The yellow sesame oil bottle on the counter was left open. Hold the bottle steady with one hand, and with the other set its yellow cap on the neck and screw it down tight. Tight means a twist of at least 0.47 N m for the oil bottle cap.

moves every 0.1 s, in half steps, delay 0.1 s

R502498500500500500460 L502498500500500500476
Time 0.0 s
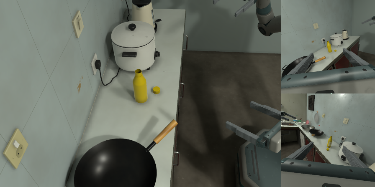C547 R586702572423523441438493578128e668765620 L568705409434521572575507566128e666747326

R495500495502500500460 L497500505
R485504489502500500460 L491504513
R463514476505500497475 L474510529498500499500
R436526461510498491500 L457516548497500495500
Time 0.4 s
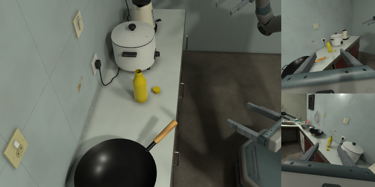C547 R583703570423524441438492578064e667764620 L567706411435522572575507566104e664745326

R416536447517498487500 L442524564496498493500
R402540440521498484500e413454508 L432528573496498493500
R407540441521498484500 L436528572495498495500
R428532454517500485500 L452522556495500497500e440388474
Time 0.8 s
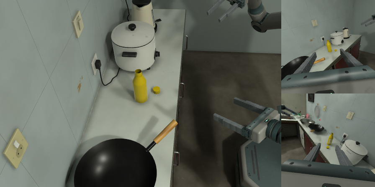C547 R567709561427537443436490576064e654757621 L555710423435526571575505566104e653729320

R452522467512500489500 L468514537497500497500e456410482
R470516479509500494500 L480508526e471416485
R475512482507500494500 L485506520e475412490
R475512484507500494500 L483508515498498499500e474454496
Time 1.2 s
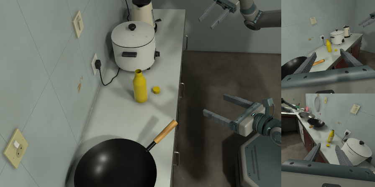C547 R560713556429544445435489575064e646754620 L550712428436528571575505566104e646714317

R475512484507500494500 L483510513e466526513
R475512484507498494500 L482508519e452576529
R475512484507498494500 L483508523500500498500e447582534
R470516481508498492500 L481508530e441576538
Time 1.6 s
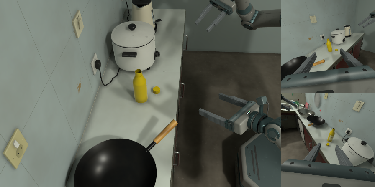C547 R555715553431549447434488574064e640751619 L547714431435530570574505567104e640721320

R451526471514498488500 L467514541497500497500e419584554
R433538457518498483500 L452522556497500495500e398590571
R414550446523498478500 L437530570494500493500
R400560439528496472500 L426536581494500491500
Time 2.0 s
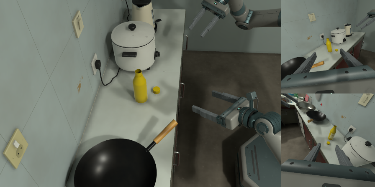C547 R545721547437560451432488572064e627747614 L539718439436533570574504567104e625735330

R392568435531496469500 L420540591494498491500
R392576431535494466500 L418544593494498491500
R392582433536494464500 L417546595494498491500
R396586432536494464500 L417550594494498491500
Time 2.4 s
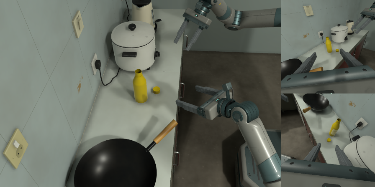C547 R526734535453580462427488567064e607738599 L525726455438539568574502567104e606746349

R399590437536494464500e401426393 L418552591494498491500
R407596441536494464500e409424385 L421556588494498493500
R415598451534494464500 L426556581494498493500
R429594458531496467500 L435556570494498493500
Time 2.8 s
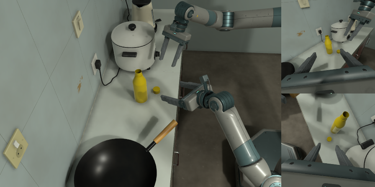C547 R509750525474594479422492562064e591726580 L511735470439544566574501567104e593750367

R442590465528496470500 L444554562496498493500
R454584473524496473500 L452552554497498495500
R465578478521496476500 L460550545497498495500
R475570484519496479500 L466546538497498497500
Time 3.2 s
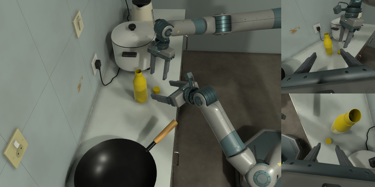C547 R500765520492599492419498559064e582717559 L502744480441548565574500568104e588753378

R483556490514496484500 L476538527497498497500
R492540494512498489500 L486528518
R500522498
L500506506
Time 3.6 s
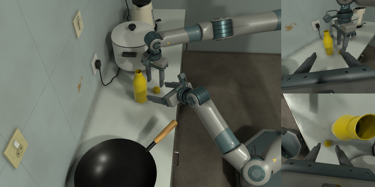C547 R497773518500600500418500558064e579710542 L498750483441550564573500568104e587754382

R505502503
hold
hold
hold
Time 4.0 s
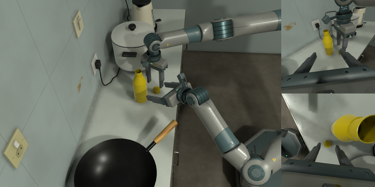C547 R497774518500600500418500558064e579711542 L498750484441550563573500568104e587755383

hold
hold
R509496504 L504494501
R511496503
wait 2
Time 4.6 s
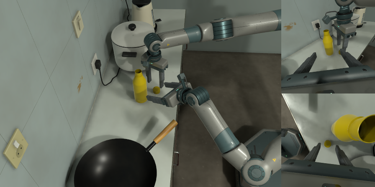C547 R497774518500600500418500558064e579712544 L498750483441550563573500568104e587754382

hold
hold
R506508500
R507520502
R507540502
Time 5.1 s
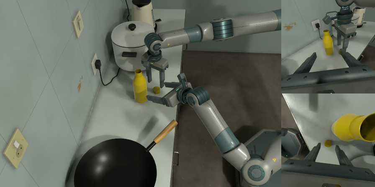C547 R498775518500600500418500558064e579713544 L498750483441550563573500568104e587754382

R505552503
R504554501
R505548503500500500492
R505534503
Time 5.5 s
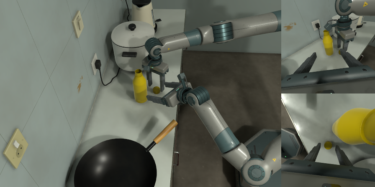C547 R498783518500600500418500558064e580716542 L498750483441550563573500568104e587754382

R505522503
hold
hold
hold
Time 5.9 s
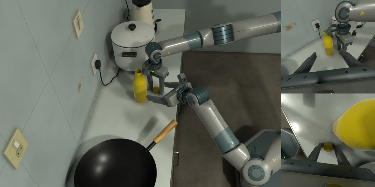C547 R498787518500600500418500558056e580717541 L498750483441550563573500568104e587754382

R506498500500500500469
hold
hold
hold
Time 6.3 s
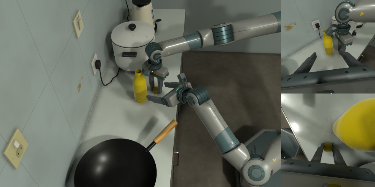C547 R498787518501600500418500558036e580717541 L498750483441550563573500568104e587754382

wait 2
R507488502
R507474502
R505450503500492500500
R505428503500480500500
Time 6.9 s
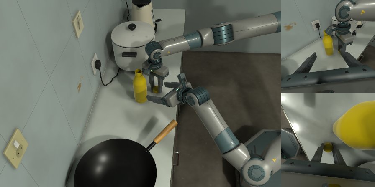C547 R498784518500600500418500557036e580716542 L498750483441550563573500568104e587754382

R504408501500460500500
R506398500498440500500 L503498503
R506396500498424500500 L495504512
R507400502498416499500 L484514525
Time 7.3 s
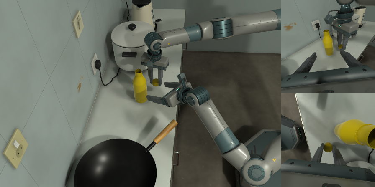C547 R498768518500600500405500530036e579709546 L498750484441550563573500568104e587754383

R507410502500418498500e497446486 L464528544
R507420502500424500500e494456483 L447540561
R506434500500436500500e497464482 L438548574
R505444503500446500500e498462484 L433550579
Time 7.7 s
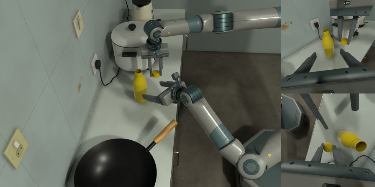C547 R498754518500600500401500485036e578701545 L490756493441550564573499568104e583755392

R506456500500456500500 L433552579
R506462500500462500500 L433548577
R506464500500466500500 L438542572
R506466500500466500500 L446532563499500502488
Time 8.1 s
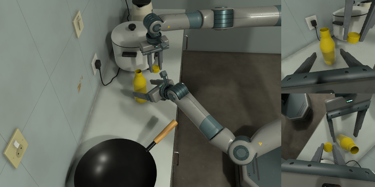C547 R498748518500600500408500461036e578696545 L478765506441550564573499568104e579754407

R506464500500466500500 L460522547
R506464500500468500500 L475514531500498502489
R508466500500468500500 L487504516500498500500
R508466500500468500500 L495502505500498500468
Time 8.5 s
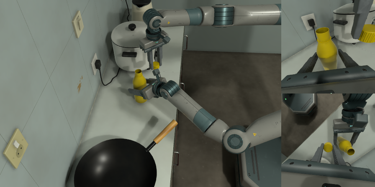C547 R498742518500600500417500444036e578692544 L472769512441550563573500568088e577752416

R508466500500468500500
R506466500500468500500 L502498501
R506466500500466500500
R508466498500462500500 L502496501
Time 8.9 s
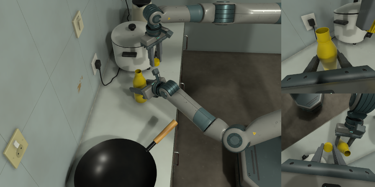C547 R499736518500600500429500429036e578688543 L472769512441550563573500568064e577752416

R510466499500462500500 L507490502
R512468499500462500500 L514484505
R514468498498462500500 L532478512
R518474497498460500500 L554478519
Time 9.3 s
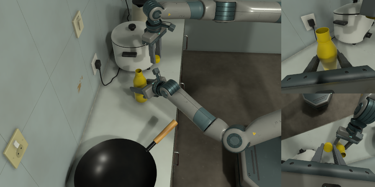C547 R499731518500600500447500415036e578685543 L474767513441550563573500568064e577752416

R520490497500458500500 L577484528
R519508495500454500500 L591490533
R516522496500454500500 L591494534
R512526499498458500500 L586498532
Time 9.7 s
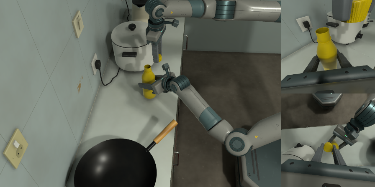C547 R502731517500600500471500404036e578687547 L487766518440550563573500569064e581758414

R508522498498464500500 L573504527
R506518500500470500500 L559510522
R506512499500478500500 L539514515
R504508501500486500500 L523512509
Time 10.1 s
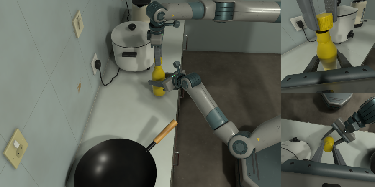C547 R502735517500600500489500401036e578690549 L498767522440550563573500569064e585764415

L511508503
hold
hold
hold
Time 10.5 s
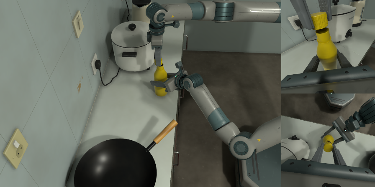C547 R502736517500600500492500400036e578690549 L499769522441550563573500568064e586765415

R506498500 L502498500
R510498499
R516500498
R516502500
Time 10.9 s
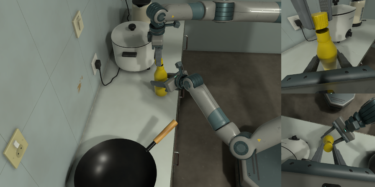C547 R503736517500600500492500400036e579691551 L499769522441550563573500568064e586765415

R514506498
R508510500
R506512500e500502500
R504514501
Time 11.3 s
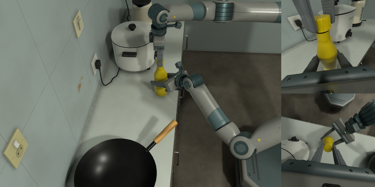C547 R504738517500600500492500400036e579692553 L499769522441550563573500568064e586765415

R504512501
R504516501
R502520500
R502500501500500500500
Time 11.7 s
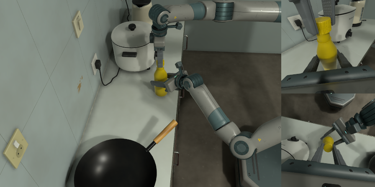C547 R504738517499600499492499400036e579692554 L499769522441550563573500568064e586764415

hold
hold
hold
R504500499 L502498500
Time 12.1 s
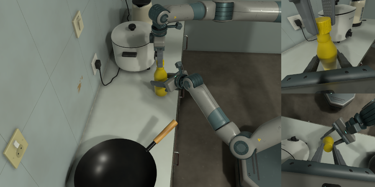C547 R504738517499600499492499400036e579692554 L499769522441550563573500568064e586764415

hold
hold
R503498497501500498500
R501496498
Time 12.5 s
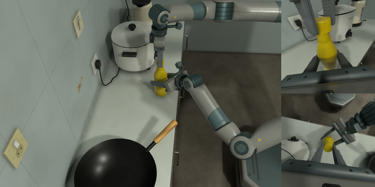C547 R504738517500600500492499400036e579692554 L499769522441550563573500568064e586764415

R499498496
R498500499
R500500498
R503500497
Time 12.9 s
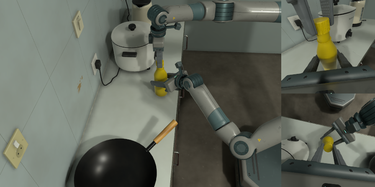C547 R504738517501600500492500400036e579691551 L499769522441550563573500568064e586764415

R508500498
R511500501
R508500506e501496506
R501500506e501488498
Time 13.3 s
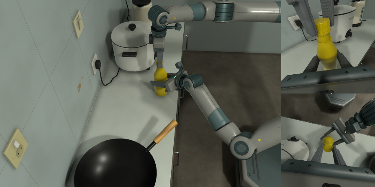C547 R504738517500600500492500400036e579692553 L499769522441550563573500568064e586765415

R499500502
R499500496
R501502496
R504504499
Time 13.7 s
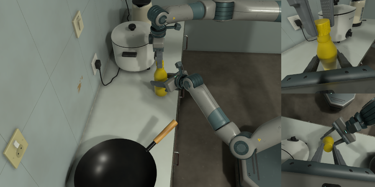C547 R504739516501600500492500400036e579690552 L499769522441550563573500568064e586764415

R506508500
R507510502
R504512501
R504512499
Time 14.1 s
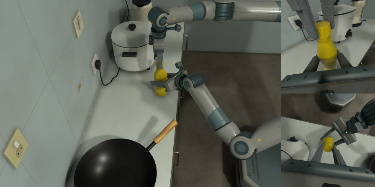C547 R504741517500600500492500400036e579692553 L499769522441550563573500568064e586764415

R504510499500524500500
R504504499500556500500
R504502499500592500500
R504502499500618500500
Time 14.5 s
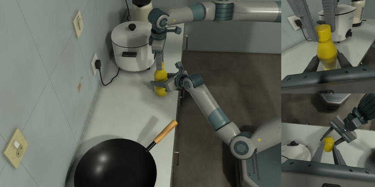C547 R504742517500600500466500406036e579692553 L499769522441550563573500568064e586764415

R502502500500634500500
R502502500500640500500
R502502500500644500500
R502502500500644500500
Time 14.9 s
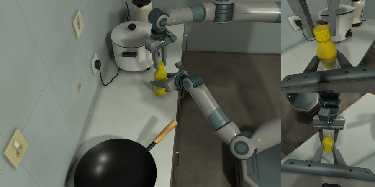C547 R504742516500600500409500458036e579693553 L499769522441550563573500568064e586764415

R502502501500644500500e499516490
R502502501500642500500
R504502501500644500500
R504502501500644500500
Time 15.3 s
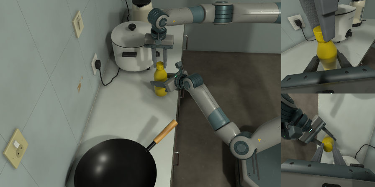C547 R504742516500600500408500539036e579695552 L499769522441550563573500568064e586764415

R504502501500644500500
R502502501500644500500
R502502501500644500500
R504502501500642500500e498516484 Le499500502
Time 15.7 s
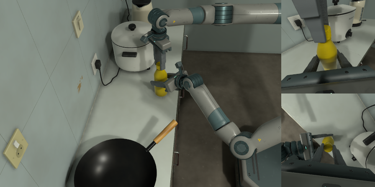C547 R504742517500600500468500595036e579696552 L499769522441550563573500568064e586764415

R504502501500642500500
R504502501500644500500
R504502501500644500500
R504502499500644500500
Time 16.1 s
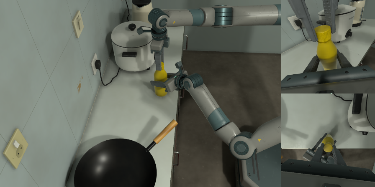C547 R504742517500600500548500588036e578699551 L499769522441550563573500568064e586764415

R504502499500638498500e498502486
R504502499500630498500e499486494
R504502501500616500500
R504502501500600500500
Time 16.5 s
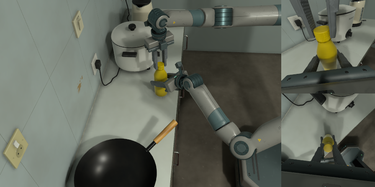C547 R504742517500600500595500530036e579699551 L499769522441550563573500568064e586764415

R504502501500580500500e498488499
R504502499500564498500
R502502501500548500500
R502502501500534500500
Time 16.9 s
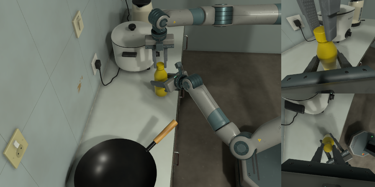C547 R504742517500600500600500492036e579697552 L499769522442550565575500567063e586764414

R502502501500524500500
hold
hold
hold
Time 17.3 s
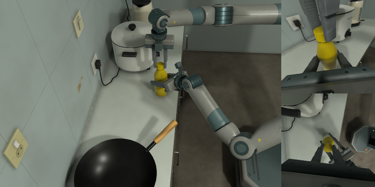C547 R504742517500600500599500484036e579698552 L499769522442550565575500566063e585764414

R502498501500500500500
hold
hold
hold
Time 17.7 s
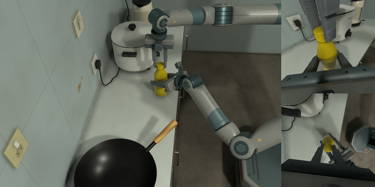C547 R504742517500600500599500485036e579697552 L499769522442550564574500567063e586764414

hold
R504498501500504500527 L500498500500496500540
hold
hold
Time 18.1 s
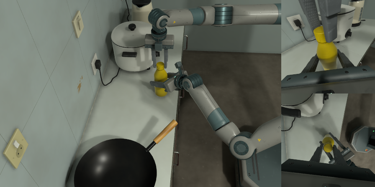C547 R504742517500600500599500484064e579697552 L499769522441550564573500568102e586764415

hold
R504494499 L507498496
R502484500500504500500 L514496488
R506466500 L526490473
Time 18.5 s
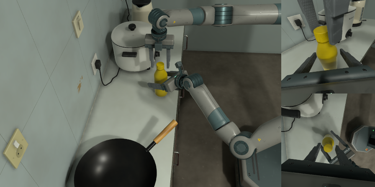C547 R504742517500600500599500483063e579697552 L499769521441550563573500569103e586765415

R511442501e500452500 L542480456498500500500e506506476
R522424505499498502500e505442528 L559468440495500497500e510502442
R537416509498492509500e512440563 L572452426492500494500
R551428514496482516500e521458598 L574442425491500490500
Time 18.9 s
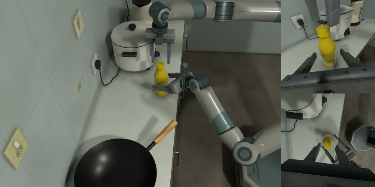C547 R506731517498600500599502484063e579689557 L508764512441552562573500569103e588765406

R560448518496472524500e532472624 L567438431489502488500
R565466519495462530500e540490634 L559438442486502487500
R568478518497454538500e547514635 L549442450486502487500
R570486517499446544500e554526633 L543446458486500487500
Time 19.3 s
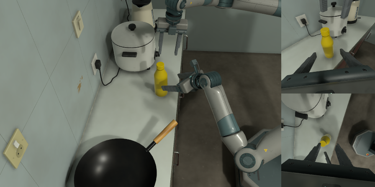C547 R516724520481598496598519503063e586686579 L518754502445560558573500568103e585759398

R572492517504442548500e562536629 L533456467489500488500
R575494518508438554500e569540625 L525466477490500492500
R574494516511442553500 L515478486
R567496514512450548500
